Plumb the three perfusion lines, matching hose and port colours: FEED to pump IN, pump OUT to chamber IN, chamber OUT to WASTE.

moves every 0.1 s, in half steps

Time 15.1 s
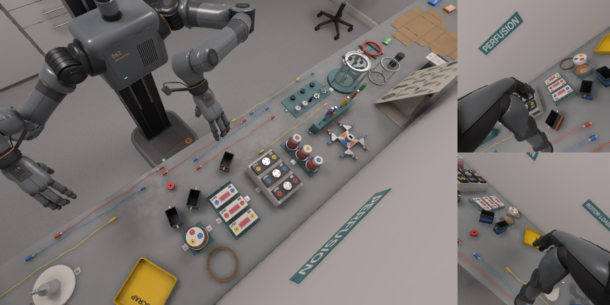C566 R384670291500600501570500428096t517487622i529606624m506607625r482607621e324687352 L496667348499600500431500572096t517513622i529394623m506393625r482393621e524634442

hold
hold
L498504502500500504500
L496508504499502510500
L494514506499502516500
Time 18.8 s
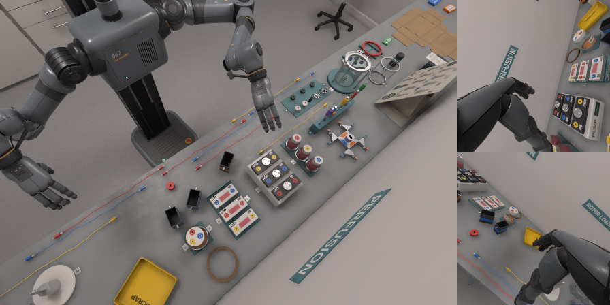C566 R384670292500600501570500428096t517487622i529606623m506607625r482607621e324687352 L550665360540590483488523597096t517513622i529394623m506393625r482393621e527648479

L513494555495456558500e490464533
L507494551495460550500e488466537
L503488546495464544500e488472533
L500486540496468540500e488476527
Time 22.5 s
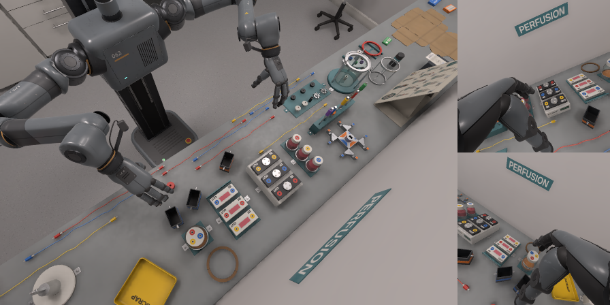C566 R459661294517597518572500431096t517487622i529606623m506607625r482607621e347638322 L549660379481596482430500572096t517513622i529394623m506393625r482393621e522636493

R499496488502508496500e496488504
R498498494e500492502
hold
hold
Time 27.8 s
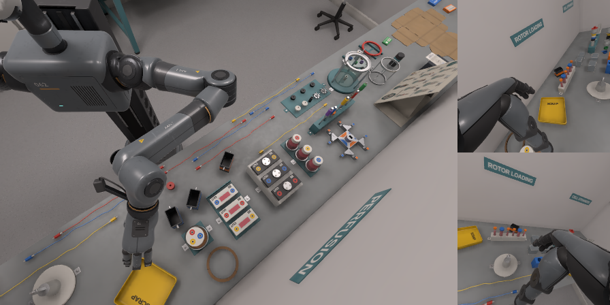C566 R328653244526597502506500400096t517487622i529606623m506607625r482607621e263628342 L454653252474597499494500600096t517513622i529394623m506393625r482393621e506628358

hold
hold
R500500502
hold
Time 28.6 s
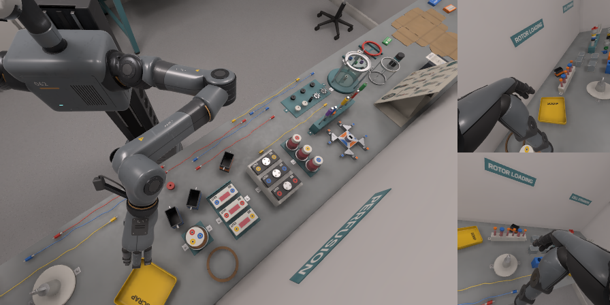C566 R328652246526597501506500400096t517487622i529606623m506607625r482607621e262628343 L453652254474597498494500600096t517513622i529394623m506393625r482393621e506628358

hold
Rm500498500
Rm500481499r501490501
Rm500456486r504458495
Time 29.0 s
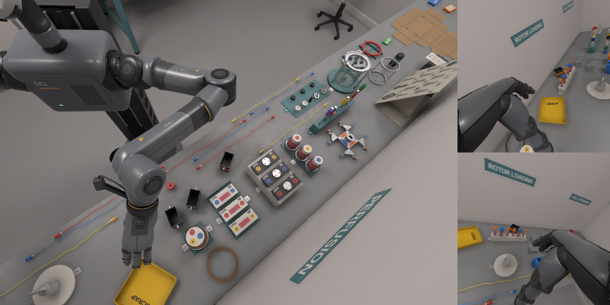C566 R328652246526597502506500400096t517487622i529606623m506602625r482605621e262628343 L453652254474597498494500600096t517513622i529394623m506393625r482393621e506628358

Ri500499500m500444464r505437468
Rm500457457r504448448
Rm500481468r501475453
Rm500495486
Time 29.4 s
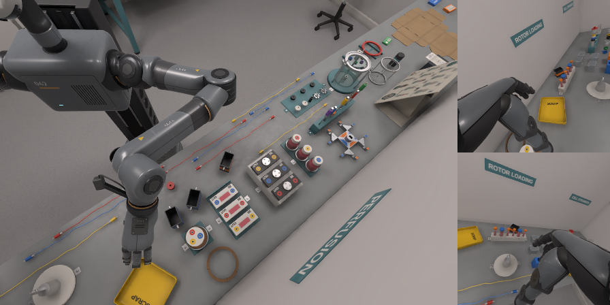C566 R328652246526597501506500400071t517487622i529605624m506545583r487540575e262628343 L453652254474597498494500600096t517513622i529394623m506393625r482393621e506628358

Rm500498494r500500492
Rm500500495
hold
Lr501511501
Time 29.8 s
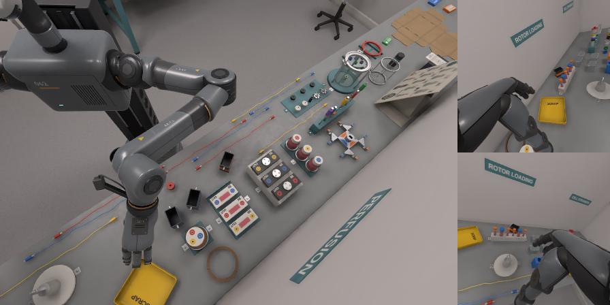C566 R328652246526597501506500400071t517487622i529605624m506544575r487540567e262628343 L453652254474597498494500600096t517513622i529394623m506393625r482393621e506628358

Lr504542495
Lr505563468
Lr504552450
Lr501525456
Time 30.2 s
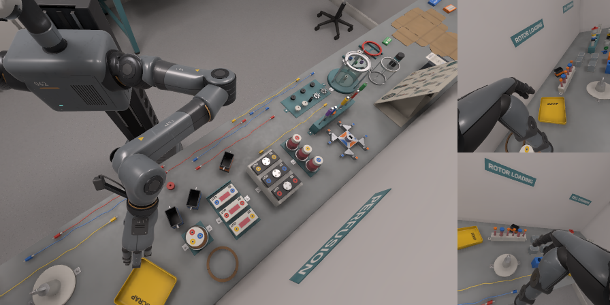C566 R328652246526597502506500400071t517487622i529605624m506544575r487540567e262628343 L453652254474597498494500600096t517513622i529394623m506393625r487456593e506628358

hold
Lr500501493
Ri500499501 Lm500501500r500500495
R502504500t500506502i499489502 L502502502t500494502i499506501m500506500
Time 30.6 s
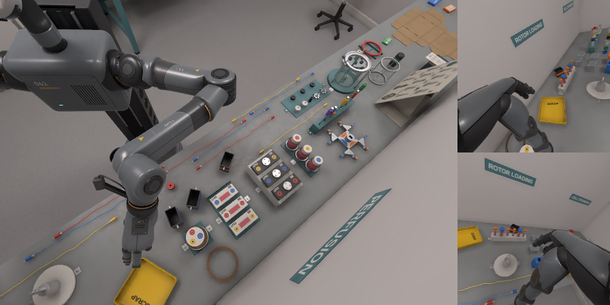C566 R328652246526597502506500400071t517487622i529605624m506544575r487540567e262628343 L453652254474597498494500600096t517513622i529394623m506393625r487461569e506628358

R506510502500498502500t500511502i498483500 L502504506500500502500t500489502i499511501m500512500
R516520503500496502500t500512502i499486499 L505508514t500488502i499511501m500512500
R524532503498492504500t500511500i499490493 L509512523500500504500t500488500i499512500m500512500
R528542504498490506500t500510494i499490486 L512514531500500506500t500490499i499512500m500512500
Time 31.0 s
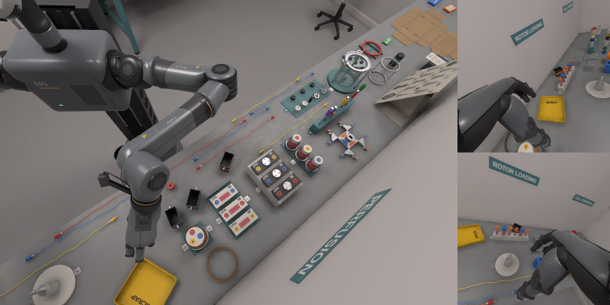C566 R331657246524597502510499400049t517500624i527587623m506544575r487540567e263629342 L454654257472596498494500600077t517500624i528407625m506407625r487460567e507626362

R534546506498490506500t500509491i499489486 L514516535500500506500t500491499i499511500m500512500
R536548506498490506500t500511485i499490491 L512520535500500508500t500489500i499511500m500512500
R536552506500490506500t500511488i499490497 L512520535500500508500t500487500i499511500m500512500
R536552504500488506500t500510492i499489499 L514518535500500506500t500488500i499511500m500511500
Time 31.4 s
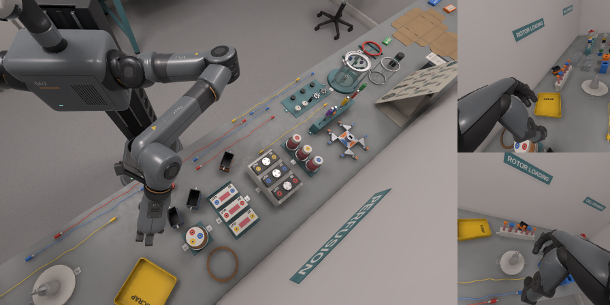C566 R338667248519598502518499402028t517514610i526573609m506544575r487540567e264634338 L457658264467594498494500600049t517487624i526422625m506422625r487460567e507619374

R536552504498488506500t500510497i499495500 L514518535500500506500t500491500i499505500m500505500
R536550506498490506500t500511499i499495500 L512516529500500506500t500498500i500503500m500503500
R536550506498490506500t500503499i500497498r500500499 L509512523500500506500t500498500
R536552506498488506500t501511496i499486493m500500498r500500497 L505510514t500498499i500504499m500503499
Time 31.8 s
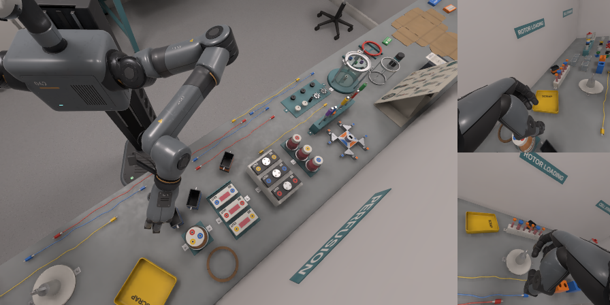C566 R346679249515599503526499403013t517525607i526565609m506544575r487540567e266640334 L459661271463593497494501600035t517480624i526428625m506428625r487460567e505612383

R538552506498488506500t500499500i500499500m500499500r500500499 L504506508t501486497i499508498m500508498r500500498
R536550504498490506500t500501501m500500501r500500501 Lt500498500i500502500m500501500r500499500
R536550504498490506500t500499501i500504503m500500501e517522479 Lt500490498i500504499m500504499r500499498
R536552506498488506500t501510496i499490495m500500498r500500499 Lt499506502i500495501m500496501r500500501
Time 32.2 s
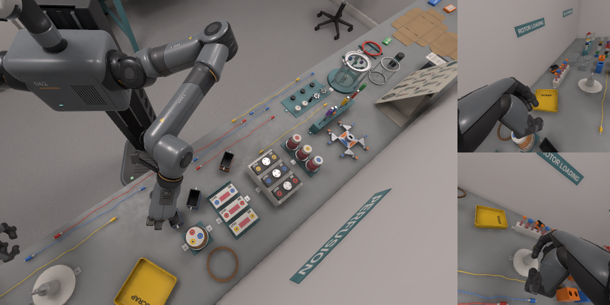C566 R354690250510600502534499406010t517527607i525563608m506544575r487540567e270646329 L460662272463593497494500600024t517473622i525433624m506432624r487459566e504611384

R536550506498488506500t500501500i500501500m500500501r500500501
R536550506498490506500i500504502m500500501r500500501
R536550506498490506500r500500501 Lt500503500
R536552506500490506500
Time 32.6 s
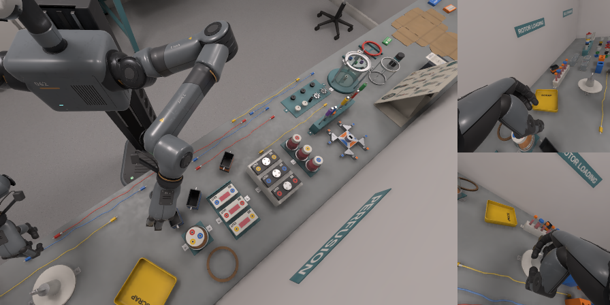C566 R362702251505600501542499409008t517529607i525563609m506544575r487540567e274653325 L460662272463593497494500600032t517477624i526429625m506429624r487460567e504611384

R536552506500490506500
R532552506498490504500
R526554504498492504500
R518558503498494504500
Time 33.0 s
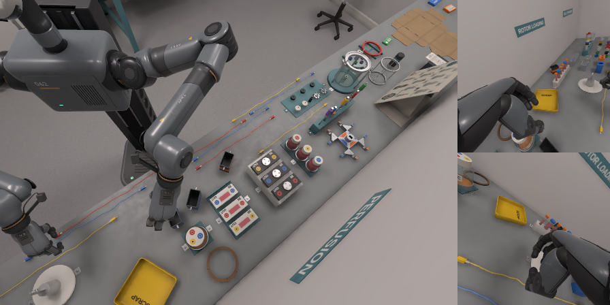C566 R369713252501600501549500413009t517528607i526564609m506544575r487540567e279660322 L460662272463593497494500600032t517478623i526429625m506429624r487460567e504611384

R510560503
R504562502500498500500
R500560500e508522504
R500558500
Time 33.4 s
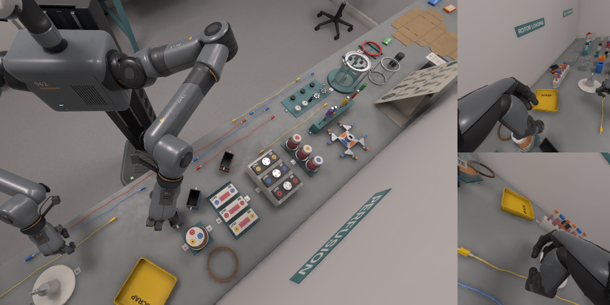C566 R370727253500600500551501414009t517528607i526564609m506544575r487540567e282666322 L460662272463593497494501600032t517478623i526429625m506429624r487460567e504611384

R500548498
R500538500
R498524500
R498512502
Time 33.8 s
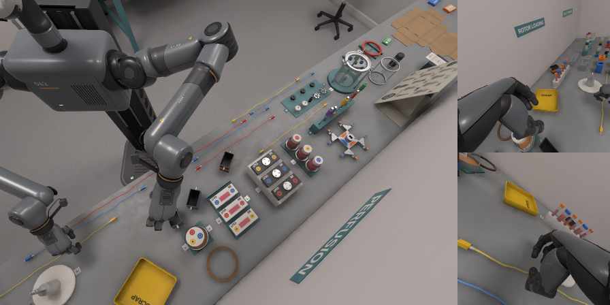C566 R370736253500600500551500414009t517528607i526564609m506544575r487540567e284670323 L460662272463593497494500600032t517478623i526429625m506429624r487460567e504611384

R500504502
hold
hold
R500514498
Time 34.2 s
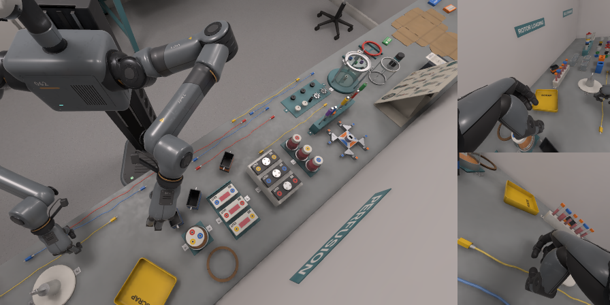C566 R370736253500600500550500414009t517528607i526564609m506544575r487540567e284671323 L460662272463593497494500600032t517478623i526429625m506429624r487460567e504611384

R502528496
R502538498
R500542498
R500536498
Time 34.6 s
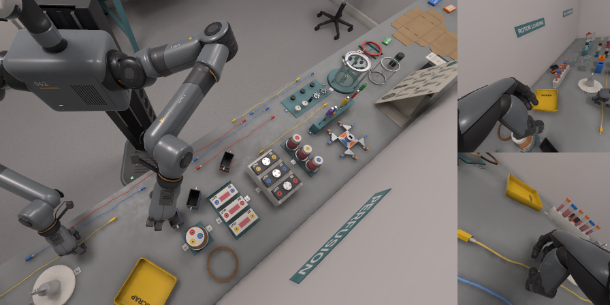C566 R371745252500600500550500414009t517528607i526564609m506544575r487540567e286675324 L460662272463593497494500600032t517478623i526429625m506429624r487460567e504611384

R500524498
R500516500
R498512500
hold
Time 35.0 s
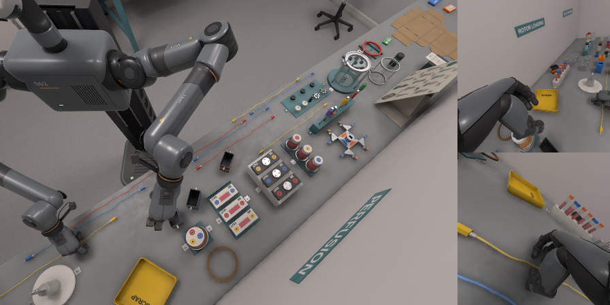C566 R371748252500600500550500414009t517528607i526564609m506544575r487540567e287677325 L460662272463593497494500600032t517478623i526429625m506429624r487460567e504611384

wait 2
R500504500
R500506500
R500506502
hold
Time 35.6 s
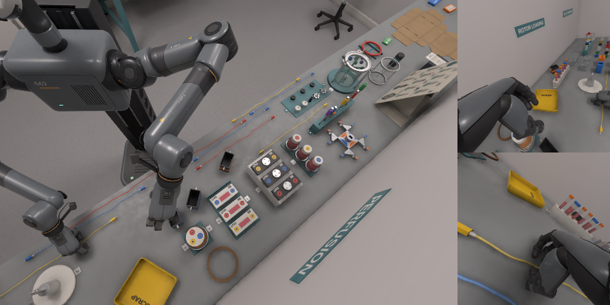C566 R371749252500600500550500414009t517529607i525564609m506544575r487540567e288677325 L460662272463593497494501600032t517478623i526429625m506429624r487460567e504611384

hold
Rt500504500i500495500
R500504502
hold
Rt500502501i500496501
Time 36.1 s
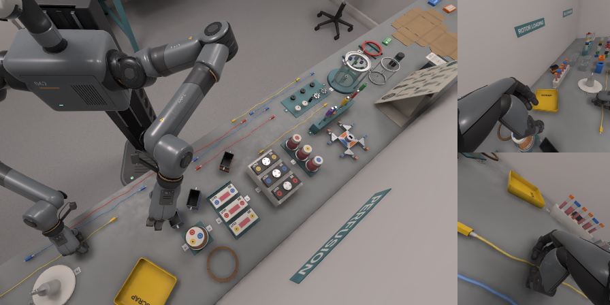C566 R371749252500600500550500414003t517532607i525559608m506544575r487540567e288677325 L460662272463593497494501600032t517478623i526429625m506429624r487460567e504611384

R498502500i500496501
Rt500502501i500496501
Rt500503500i500495500
Rt500504500i500495500
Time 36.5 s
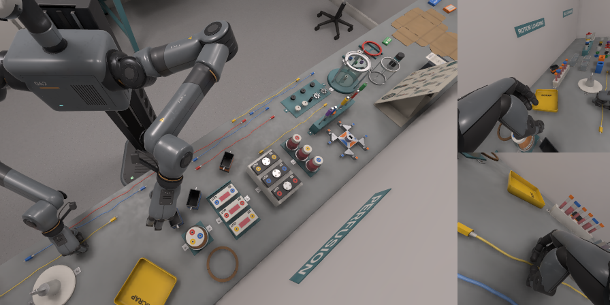C566 R371749252500600500551500414000t518534608i525554609m506544575r487540567e288677325 L460662272463593497494501600032t517478623i526429625m506429624r487460567e504611384

Rt500504500
Rt500504500
Rt500504500i500496499
hold
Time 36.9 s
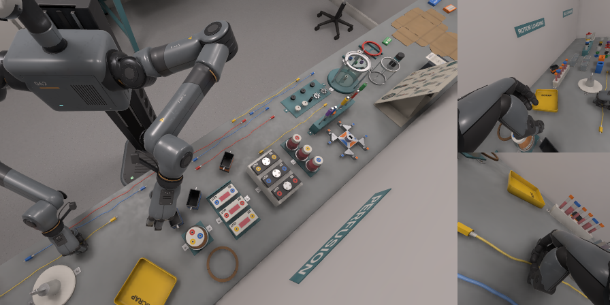C566 R371749252500600500551500414000t518537608i524551609m506544575r487540567e287677325 L460662272463593497494501600032t517478623i526429625m506429624r487460567e504611384

Rt500502500i500498499
Rt500502499i500497498m500500499r500500499
Rt500504498i500496497m500500497r500500497
hold
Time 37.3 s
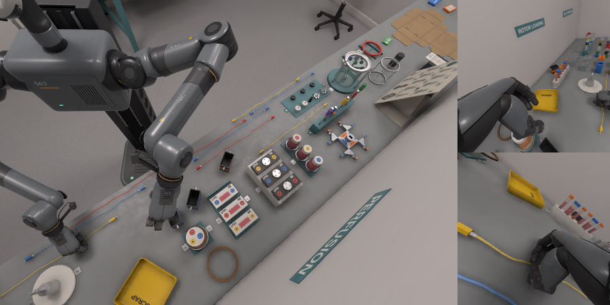C566 R371749252500600500551500414000t518537608i524551609m506544574r487540566e287677325 L460662272463593497494501600032t517478623i526429625m506429624r487460567e504611384

Rm500500497r500500497
Rm500500497r500500497
Rm500500497r500500497
Rm500500497r500500497
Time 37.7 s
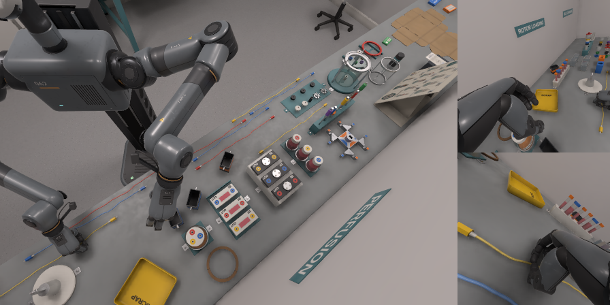C566 R371749252500600500551500414000t518537608i524551609m506544570r487540562e287677325 L460662272463593497494501600032t517478623i526429625m506429624r487460567e504611384

Rm500500497r500500497
Rm500500497r500501498
Rm500500497r500501498
Rr500501499
R500502500r500501499
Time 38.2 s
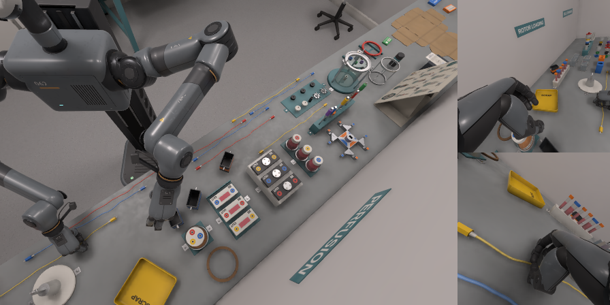C566 R371749252500600500551500414000t518538608i524551609m506544566r487541558e287677325 L460662272463593497494501600032t517478623i526429625m506429624r487460567e504611384

R500498500
R500494500
R500488500
R500480500
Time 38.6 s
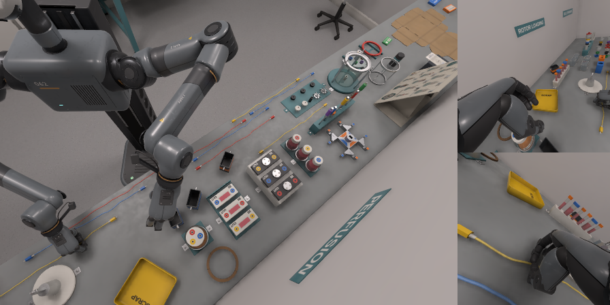C566 R371747252500600500550500414000t518538608i524551609m506544565r487542558e287677325 L460662271463593497494500600032t517478623i526429625m506429624r487460567e504611384

R500476500
R500472500e490482495
R500466500e490478493
R500470500e492484496
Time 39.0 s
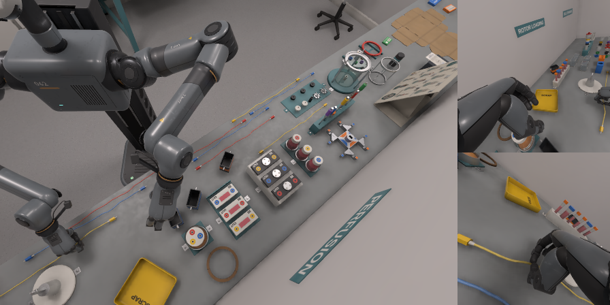C566 R371740252500600500550500414000t518538608i524551609m506544565r487542558e285673324 L460662271463593497494501600032t517478623i526429625m506429624r487460567e504611384

R500484500e496492498
Re498498500
hold
hold
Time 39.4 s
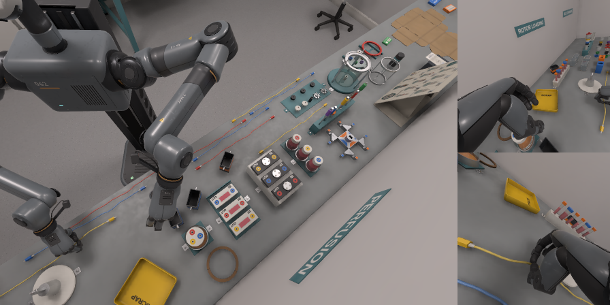C566 R371739252500600500550500414000t518538608i524551609m506544565r487542558e285672323 L460662272463593497494500600032t517478623i526429625m506429624r487460567e504611384

hold
R500496502 L498498498
R500490502 L496494496
R500480500 L494490494
